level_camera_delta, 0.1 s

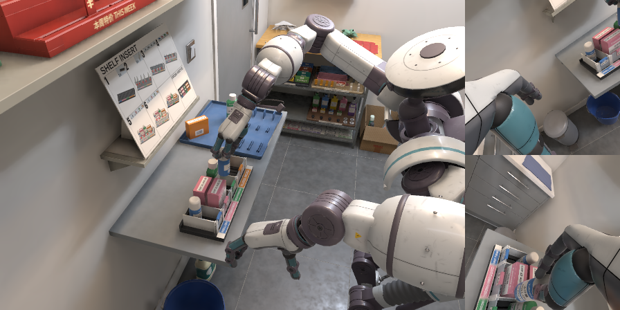R -16 717 956, -18 97 16, -62 1 -78, 16, tips 22 38 152, 30 66 152, 6 83 155. L 75 710 512, 0 100 0, 95 0 -33, 119, tips 22 14 152, 30 -130 154, 6 -130 154. Base. Camera 972, 0 61 80, 100 0 0

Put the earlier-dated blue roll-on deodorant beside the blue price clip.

R472501449500512502486t498513496i500500499m501487495 L500500500500500500500 B500500500
